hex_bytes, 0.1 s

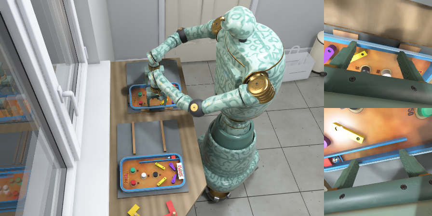R -46 1377 1424, 0 100 0, -99 0 -10, 83. L -31 1377 1249, 0 100 0, -100 0 -9, 84. Base. Camera 1425, 0 75 66, 100 0 0

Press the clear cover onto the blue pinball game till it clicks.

8008008008008008003D78008008008008008003C8800800800
